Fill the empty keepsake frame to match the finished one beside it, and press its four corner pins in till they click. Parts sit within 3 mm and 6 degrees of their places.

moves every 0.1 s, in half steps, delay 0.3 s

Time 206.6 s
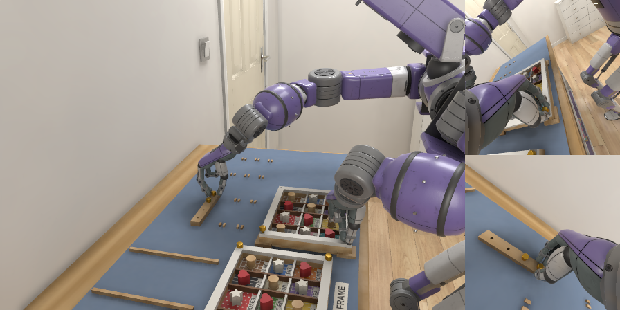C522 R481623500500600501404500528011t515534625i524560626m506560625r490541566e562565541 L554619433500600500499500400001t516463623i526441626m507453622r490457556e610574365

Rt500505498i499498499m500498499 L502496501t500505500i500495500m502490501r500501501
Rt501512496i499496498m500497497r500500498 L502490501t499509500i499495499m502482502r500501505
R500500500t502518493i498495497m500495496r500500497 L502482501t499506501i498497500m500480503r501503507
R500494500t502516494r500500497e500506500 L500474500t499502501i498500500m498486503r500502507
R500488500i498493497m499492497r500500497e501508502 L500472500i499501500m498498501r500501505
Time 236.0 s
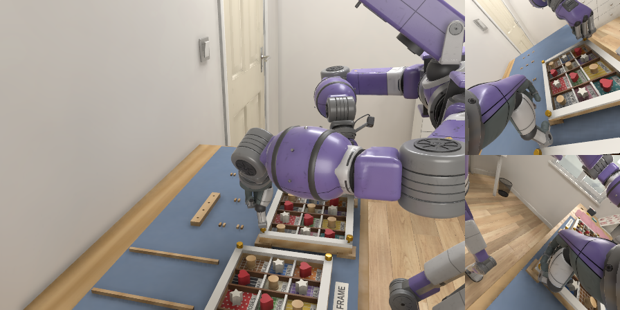C522 R571622487500600499498499400000t515541605i520550607m506545562r490543556e580570585 L511614445499600499498499400027t516484608i517427608m506457575r490460566e567561379

Li500505500
Lt500497500i500505500
Lt500496500i500505500
Lt501496500i501505500
Lt501495500i501505500
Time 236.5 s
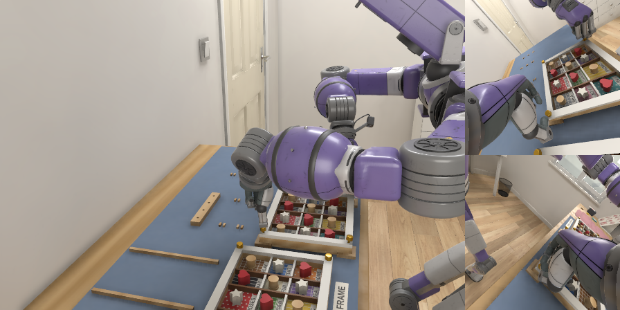C522 R571622487500600499498499400000t515541605i520550607m506545562r490543556e580570585 L511614445499600499498499400017t517478607i517435608m506457575r490460566e567561379

Lt501495500i501505500
Lt500495500i500505500
L500504500t500496500i500505500
L499508502501500498500t500496499i501505499
L499510502t500496499i501505499
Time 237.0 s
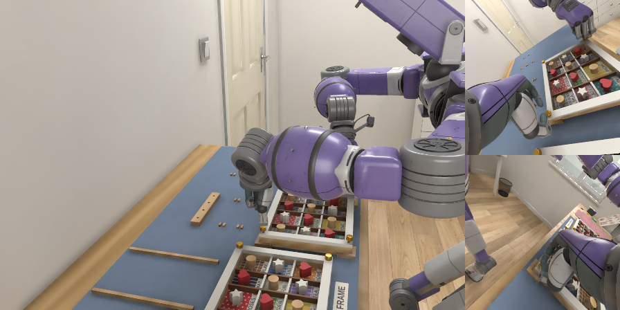C522 R571622487500600499498499400000t515541605i520550607m506545562r490543556e580570585 L511614445499600499498499400007t518471607i519442608m506457575r490460566e567561379

L498510501t500496500
L498512501t500496500
L498512501t500496500e498494501
L499512502t500496500
L498510501t500496500
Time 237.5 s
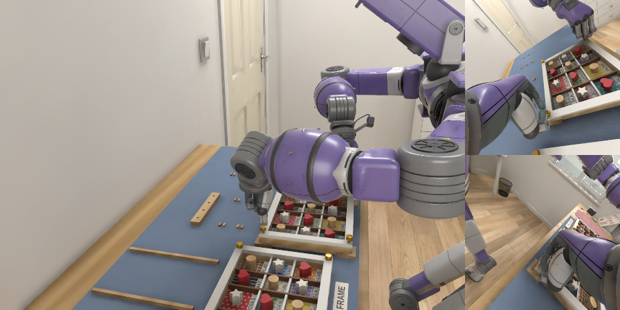C522 R571622487500600499498499400000t515541605i520550607m506545562r490543556e580570585 L511616445500600500498500400000t518465606i520449608m506457575r490460566e566561379

L500512500t500495500
L500510500t500499499i500502499m500500499
L501510502502502499500t500498498i500503498m500500497r500500498
L498510501r500500497
L498510501500500500500m500500497r500500497
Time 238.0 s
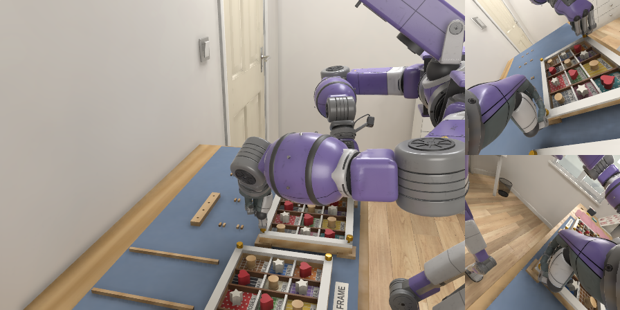C522 R571622487500600499498499400000t515541605i520550607m506545562r490543556e580570585 L511619445500600500498500400000t517460607i519448608m506457575r490460566e566561379

L498512501m500500497r500500497
L500514500t501497498i501503498r500499498
L500516500t502491496i502508496m500500498
L499520498t502485492i502513492m500500497r500499498
L499524498i503513492m500500497r500499497
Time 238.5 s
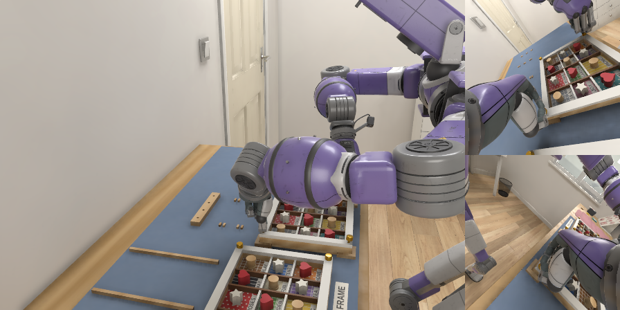C522 R571622487500600499498499400000t515541605i520550607m506545562r490543556e580570585 L511621446500600500498500400000t517461606i519449607m506457570r490460562e566561380

L501528498m500500497
L501532498m500500497r500499497
L501534498
L500532500m500499498r500499498
L500536500
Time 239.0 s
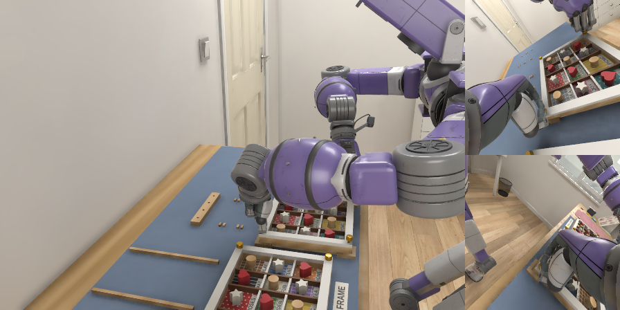C522 R571622487500600499498499400000t515541605i520550607m506545562r490543556e580570585 L511622446500600500498501400000t517460605i520450606m506456566r490458558e565562380

R496502499i501493496 L496502499500500500500m500499499
L498502499499500498500m500499499
hold
hold
hold
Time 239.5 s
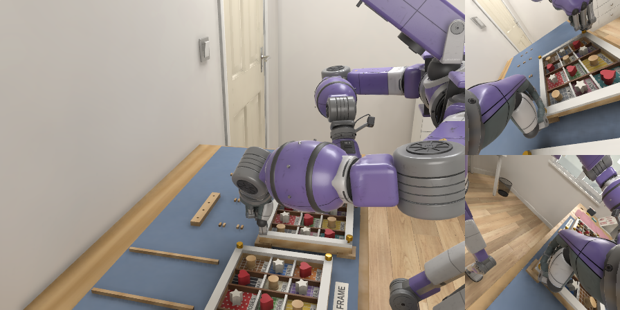C522 R570622487500600499497499400000t516541605i521550607m506545562r490543556e580570585 L511622446500600501498501400000t517460605i520450606m506455563r490457556e566562380

hold
L504494501498502499500
L506484500
L512476497
L525474493t503485491i503513491
L550482485
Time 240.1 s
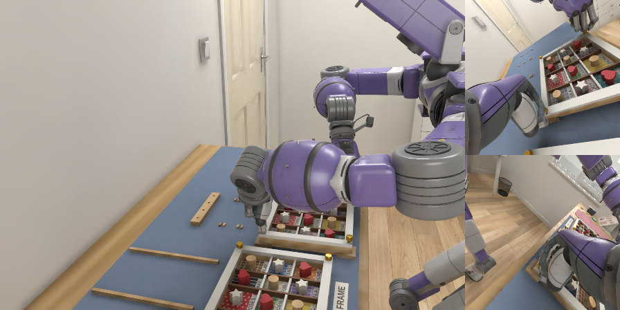C522 R570622487500600499497499400000t516541606i522550607m506545562r490543556e580570585 L511621446501600500497500400000t517460606i519450607m506455563r490457556e566562380

L575492478
L598500471
L609500468
L615500466498500499500t502487492i502512492m500500499r500499499
L611498467t502492495i502507495m500499497r500499498e610514470
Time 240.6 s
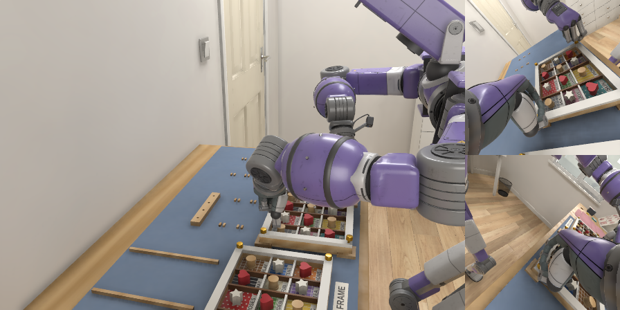C522 R570622487500600499497499400000t516541606i522550607m506545562r490543556e580570585 L523617442500600500497500400000t517459606i519450607m506455563r490457556e579562372

L597500474t501497498i501502498r500499498e600516479
L577502478t500500499i501500500m500501500r500501500e582512489
L548508486m500502504r500501502e555506494
L525512493m500502505r500502504e527504498
L510508497m500501505r500501504
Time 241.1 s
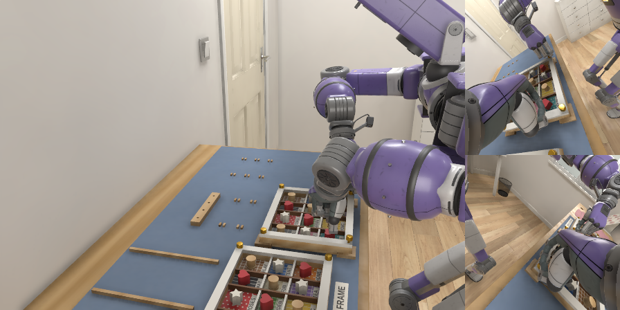C522 R570622487500600499497499400000t516541606i522550607m506545562r490543556e580570585 L550617434500600499497499400000t517460606i520449607m506454560r490456554e605566364

Lr500501503
Lm500500502r500501502
hold
L498502501m500500501r500500501
L496504501
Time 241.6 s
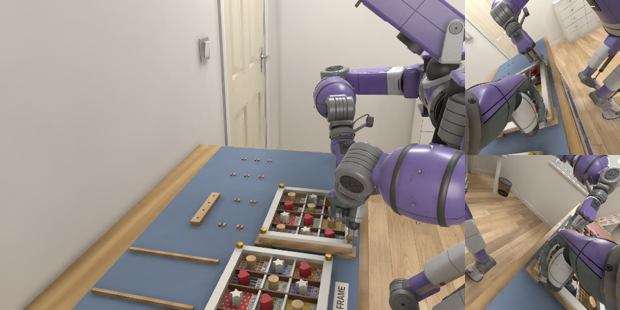C522 R570622487500600499497499400000t516541606i522550607m506545562r490543556e580570585 L555618433501600499497499400000t517461606i520449608m506456567r490459560e608566364

L496508501502498499500m500500501
L496508501
L498510501
L500510500
L500512500t501498499
L499514498t501493497i500507496
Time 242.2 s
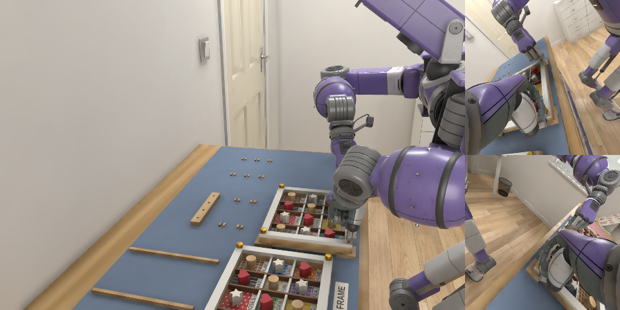C522 R570622487500600500497500400000t516541606i522550607m506545562r490543556e580570585 L555620433501600500498500400000t517461606i520449608m506456568r490459560e608566364

L499518498t502487494i501511493m500500499r500500499
L499520498t503485492i503514491m500500497r500499498
L501522498t503485493i503513493r500499497
L501526498m500500497
L502530499m500499498r500499498
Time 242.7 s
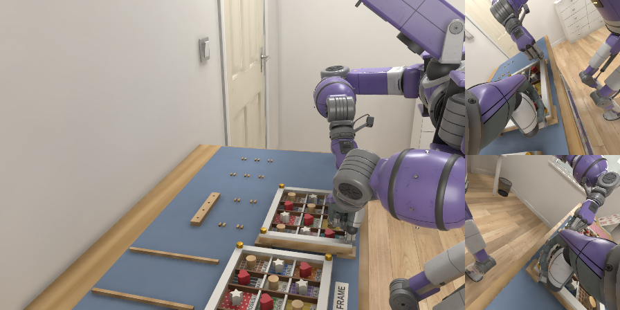C522 R570622487500600499497499400000t516541606i522550607m506545562r490543556e580570585 L554621433501600500498500400000t517460604i520449606m506456567r490458560e607566364

L500530500m500499498
R498500499 L500500500
Lr500500499
Li503513492
Lt503485491i503513491
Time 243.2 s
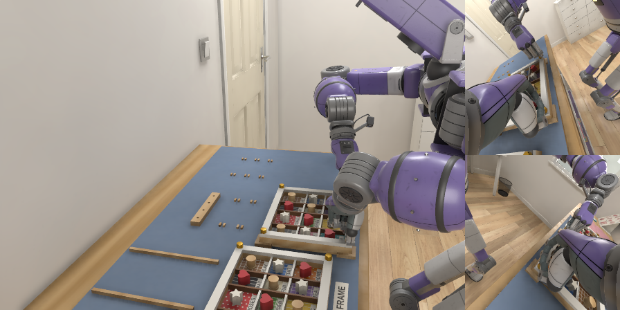C522 R570622487500600499497499400000t516541606i522550607m506545562r490543556e580570585 L554622433501600500498500400000t517460604i520450605m506455563r490457556e607566364

hold
hold
R500490500t502504499i499496498m500500501 L502494499t503489494i502510494r500500501
R499478502t500491506i497508504m500499505r500498504 L499482498t501504504i499494504m500501504r500502504
R494468508t498476510i495526509m500497508r500497507 L490468501t498522510i496474509m500501509r500502508
R485464519500502500500t497473508i496533508m500499507r500499505 L473462502t497528509i496466508m500500507r500500507
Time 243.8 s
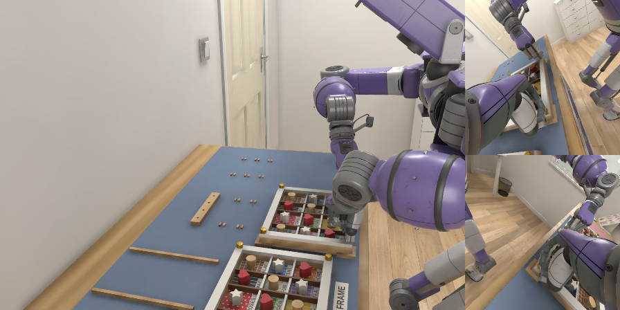C522 R570621487500600500498500400000t516541606i521550607m506545562r490543556e580570585 L554622433501600500498500400000t516459606i519450607m506455563r490457556e607566364

R468466539t497480503i496525504m500500506r500499506 L445460504m500500506r500501506
R454466557500504500500t499488501m500501505 L416456506t498513501m500500504
R440462574500506500500t500494500 L393450511501500502500t500506500
R434458582500506500500t502497500 L384444511
R430456587502506499500t501499500e534480530 L388446510
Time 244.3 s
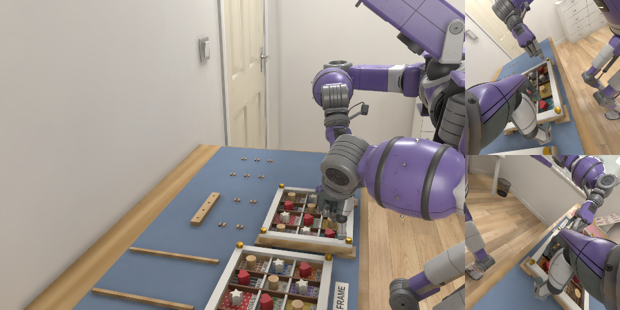C522 R564613494500600500496500400036t513512615i515584616m506543573r490540565e584565590 L544612434501600500498500400036t514487616i515416616m507456573r490459565e598564365

R431456585502506499500e528480523 L402452508t501500500
R439460576e519484515 L431468506t501500500
R448466565500504500500e510490507 L457480502
R463476546e508494506 L481492499
R475484528 L494496500
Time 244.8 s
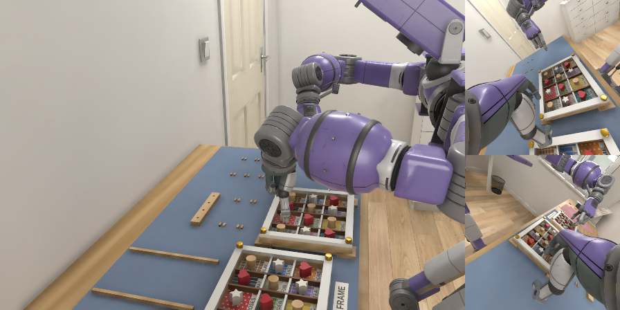C522 R547602515500600500491500400040t515509616i515584616m506544574r490540566e592561597 L519600436501600500498500400039t515490616i515416616m506456574r490460566e576560373

R487494514502502499500
L502502499498500501500
hold
L500500500
hold
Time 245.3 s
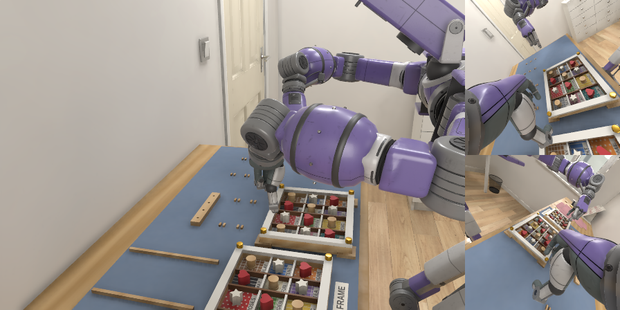C522 R542598523500600500489500401040t515509616i515584616m506544575r490540566e593560597 L516599436500600500498500400039t515490616i515416616m506456574r490460566e574559374

hold
hold
hold
hold
hold
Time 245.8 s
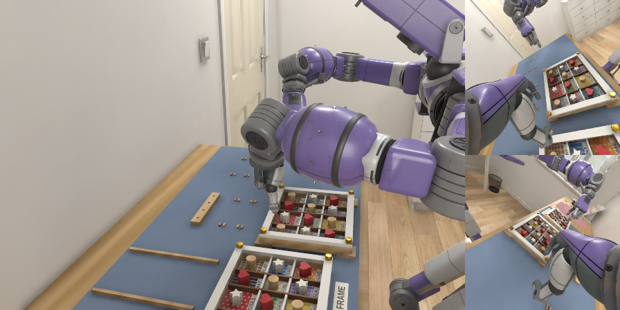C522 R542598522500600500489500401040t515509616i515584616m506544575r490540566e593560597 L516599436500600499498499400039t515490616i515416616m506456574r490460566e574559374

hold
hold
hold
hold
hold
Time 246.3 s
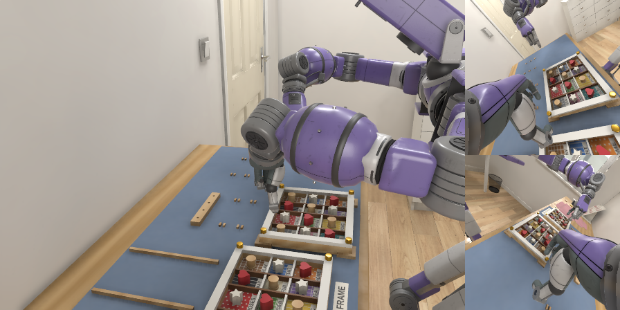C522 R542598522500600500489500401040t515509616i515584616m506544575r490540566e593560597 L516599436500600499498499400039t515490616i515416616m506456574r490460566e574559374

done
